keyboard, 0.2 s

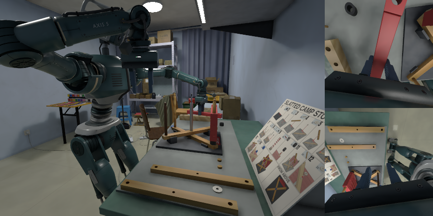R -67 39 531, 0 98 19, -100 -2 8, 43. L 269 261 1090, -1 100 0, -61 -1 -79, 31. Base. Camera 375, -1 19 98, 100 3 0

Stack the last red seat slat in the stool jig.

L> d35 r29 s15 e8 x31
